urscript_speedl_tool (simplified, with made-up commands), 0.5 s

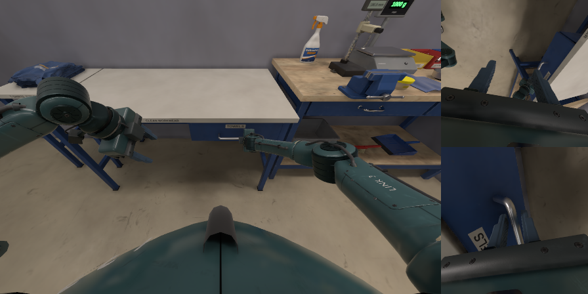R 138 556 610, 0 59 81, 0 81 -59, 24. L -208 312 299, 24 90 35, 2 -37 93, 64. Base. Head 0 46. Camera 1257, 0 72 70, 100 0 0

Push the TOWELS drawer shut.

right: speedl(in_tool([0.000, 0.002, -0.001, 0.00, 0.00, 0.00]), a=5)
right: rq_move(168)
left: speedl(in_tool([0.000, 0.000, 0.000, 0.00, 0.00, 0.00]), a=5)
left: rq_move(108)
set_base([0.000, 0.000, 0.000])
set_head([0.00, 0.00])
